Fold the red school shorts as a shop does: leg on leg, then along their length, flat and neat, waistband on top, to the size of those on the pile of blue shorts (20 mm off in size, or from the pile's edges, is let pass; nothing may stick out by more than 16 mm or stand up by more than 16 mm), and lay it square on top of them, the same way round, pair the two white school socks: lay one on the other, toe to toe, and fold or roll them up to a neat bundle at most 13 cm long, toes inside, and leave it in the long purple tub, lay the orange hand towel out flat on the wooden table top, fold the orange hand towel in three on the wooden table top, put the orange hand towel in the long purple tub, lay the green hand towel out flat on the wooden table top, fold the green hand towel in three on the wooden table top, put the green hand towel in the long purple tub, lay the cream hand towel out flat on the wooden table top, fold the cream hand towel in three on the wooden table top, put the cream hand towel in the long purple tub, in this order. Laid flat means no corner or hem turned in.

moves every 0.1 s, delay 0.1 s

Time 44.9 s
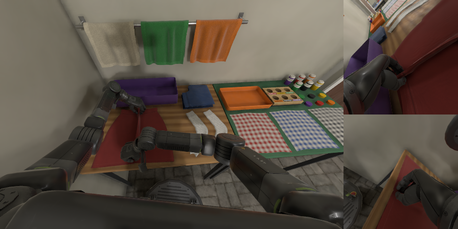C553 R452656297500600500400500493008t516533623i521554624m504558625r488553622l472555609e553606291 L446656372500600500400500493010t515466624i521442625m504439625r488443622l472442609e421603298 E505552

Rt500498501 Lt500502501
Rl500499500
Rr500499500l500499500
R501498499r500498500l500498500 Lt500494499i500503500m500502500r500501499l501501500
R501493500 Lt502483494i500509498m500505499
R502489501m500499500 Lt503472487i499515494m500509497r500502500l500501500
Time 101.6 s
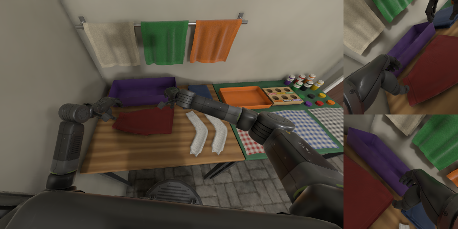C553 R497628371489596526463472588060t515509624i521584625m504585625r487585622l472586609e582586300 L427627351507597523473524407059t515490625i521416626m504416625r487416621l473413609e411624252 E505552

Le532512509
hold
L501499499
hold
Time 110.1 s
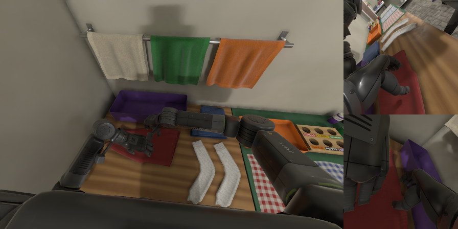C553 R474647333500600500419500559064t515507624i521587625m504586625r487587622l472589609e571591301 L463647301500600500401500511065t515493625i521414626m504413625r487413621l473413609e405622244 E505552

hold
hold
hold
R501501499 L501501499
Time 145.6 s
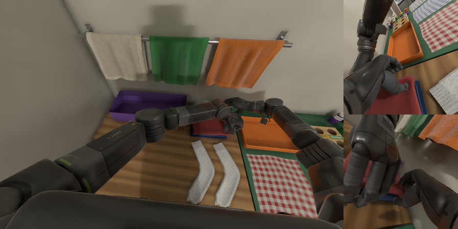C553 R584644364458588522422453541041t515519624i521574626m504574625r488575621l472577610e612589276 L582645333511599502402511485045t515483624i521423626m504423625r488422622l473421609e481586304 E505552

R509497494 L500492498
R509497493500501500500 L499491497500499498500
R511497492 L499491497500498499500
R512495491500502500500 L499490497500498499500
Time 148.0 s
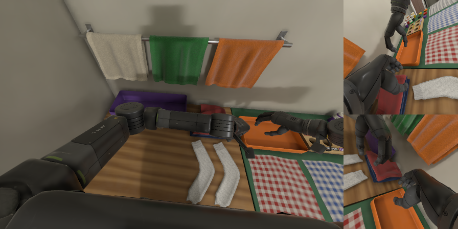C553 R607622322484597521441474577041t515519624i521574626m504574625r488575621l472577610e637549225 L570622312516598508413518454045t515483624i521423626m504423625r488422622l473421609e463586312 E505552

hold
hold
R499498501 L498499500
L497499500
hold
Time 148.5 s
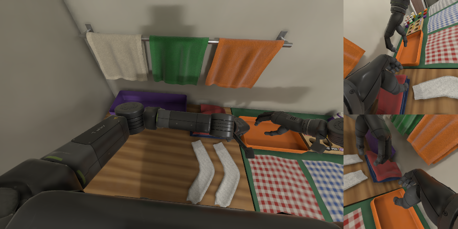C553 R607622322484597520441474576041t515519624i521574626m504574625r488575621l472577610e637549226 L570622312515598508413517454045t515483624i521423626m504423625r488422622l473421609e463586312 E505552

hold
hold
L492499497500499500500
L485500495500498500500
L479500494500497500500e486502502
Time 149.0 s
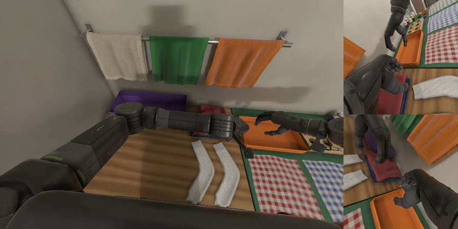C553 R607622322484597520441474576041t515519624i521574626m504574625r488575621l472577610e637549225 L569622311515598508413517454045t515483624i521423626m504423625r488422622l473421609e462586312 E505552

L475501494500496500500e484502502
L472500493500495500500
L470501492500495500500
L467501491500495500500
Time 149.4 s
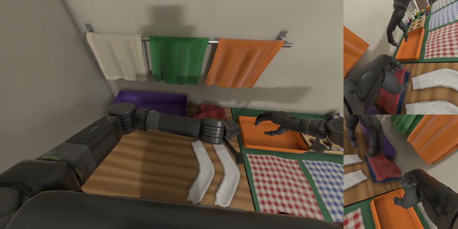C553 R607622322484597520441474576041t515519624i521574626m504574625r488575621l472577610e637549226 L559622309515598509416518449045t515483624i521423626m504423625r488422622l473421609e455588313 E505552

L465502490500494501500
L465502490500494501500
L466502490499494500500e477504498
L466501491499494500500
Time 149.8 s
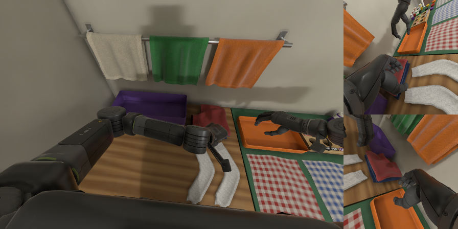C553 R607622322484597520441474576041t515519624i521574626m504574625r488575621l472577610e637549226 L546623305514598511420518443045t515483624i521423626m504423625r488422622l473421609e444592312 E505552

L467501492500495500500
L471501492500496501500
L474501493500496501500
L478501494500496500500
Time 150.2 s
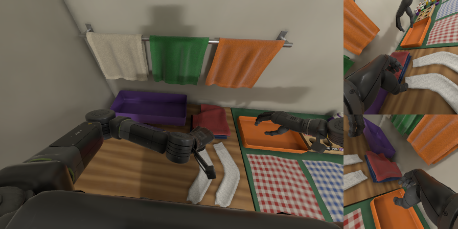C553 R607621322484597520441474576041t515519624i521574626m504574625r488575621l472577610e637549226 L532624301513598511425517436045t515483624i521423626m504423625r488422622l473421609e433594310 E505552

L482501496500497500500
L489500497
L496499499
hold
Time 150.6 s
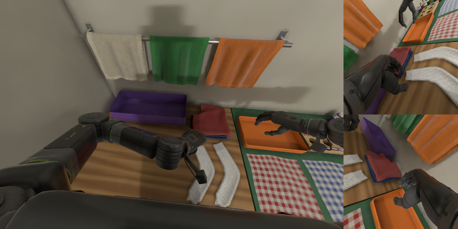C553 R607621322484597521441474576041t515519624i521574626m504574625r488575621l472577610e637549226 L526624300513598512427518434045t515483624i521423626m504423625r488422622l473421609e429595308 E505552

hold
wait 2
L499499501
hold
L500500501
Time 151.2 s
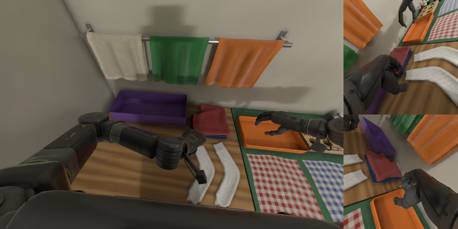C553 R607621322484597520441474576041t515519624i521574626m504574625r488575621l472577610e637549226 L526624300513598512427517434045t515483624i521423626m504423625r488422622l473421609e429595308 E505552

hold
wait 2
Lt504498501i500497500
Lt528485499i501481499m500488503r500495500l500499500
Lt549463487i503460492m500461500r499483500l497491499
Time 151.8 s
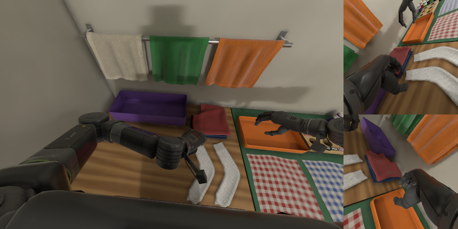C553 R607621322484597520441474576041t515519624i521574626m504574625r488575621l472577610e637549226 L526624300513598512427517434045t516482624i521422626m504423625r488422622l473421609e429595308 E505552

Lt548443469i505443475m500440488r496452491l492475492
Lt521434456i505458477m501441476r496448484l489466483
Lt494447461i503476482m501463478r496455477l492472483
Li501490490l495481485
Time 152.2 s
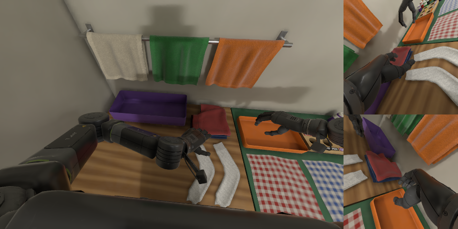C553 R607621322484597520441474576041t515519624i521574626m504574625r488575621l472577610e637549226 L526624300513598512427517434048t573428597i525366607m504363617r484379616l465397602e429595308 E505552

Lt490488492m500495494r499490490l498491491
Lt494495497r500496496l499495495
Rt504502500i500504500m500501500 Lt496498500r500498498l499498497
Rt529517498i501522499m500513503r499505501l500501500 Lt497499500
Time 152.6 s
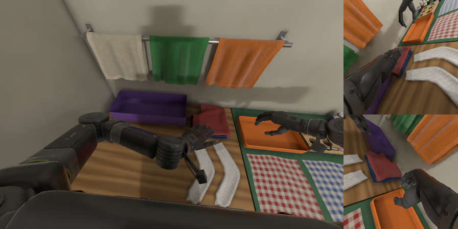C553 R607621322484597520441474576041t515519624i521574626m504574625r488575621l472577610e637549226 L526624300513598512427517434030t558397574i526357597m504347602r482355597l461379587e429595308 E505552

Rt549538486i503543491m500538501r498520501l498508499 Ll500499498
Rt548556469i505558475m500560490r497541496l494520495 Ll500498498
Rt520564456m500558479r496554484l490534485
Rt492552462i502521485m501535482r497543481l491535479
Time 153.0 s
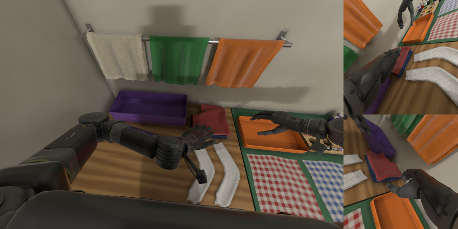C553 R607621322484597520441474576048t570563605i525627611m504624623r485606621l468591607e637549226 L526624300513598512427517434030t555396575i526356597m504347602r482355597l461378587e429595308 E505552

Rt486530477i501509492m501514490 Ll499499498
Rt488511493i501505495m500509491r500510491 Ll499499498
Rt494503500i501505495r500508492l499504495
Rt497501500 L500501503501498499500l500499499
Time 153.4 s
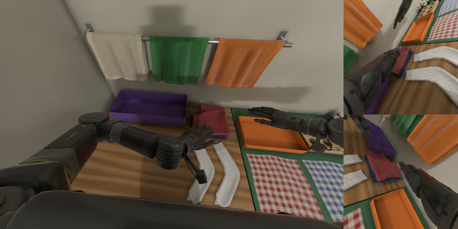C553 R607621322484597520441474576027t559603574i526641599m505648607r483639604l461620588e637549226 L526624300513598512427517434030t556396575i526357597m504347602r482355597l460378586e429595308 E505552

Ri500501499m500502498 L502504509502496498500l500499498
Rl500501499 L504508515503494497500e502504498
L505510519503493497500
L506511520504492496500
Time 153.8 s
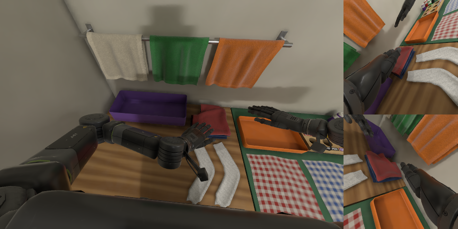C553 R607621322484597520441474576030t556604574i527643597m504654602r483645598l460622585e637549226 L527626303514598515431521430030t556396575i526356597m504347602r482355597l460378587e429596308 E505552

L507513522505491496500
L508514523505490496500
L508515524505490496500l500498498
L508515525506489495500l500498497e510510494
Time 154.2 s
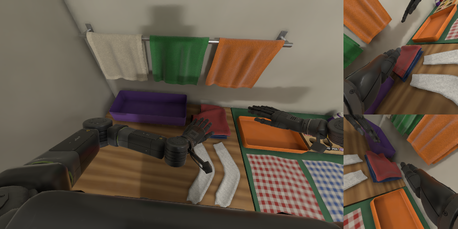C553 R607621322484597520441474576030t556604574i527643597m504654602r483645598l460623585e637549226 L530631312517596523442528424030t556396575i526356597m504347602r482355597l460379588e431600305 E505552

L508516525506489496500e512509494
L507517524506490496500e514510493
L507517523506490497500e514511492
L506518522506490497500e515510493
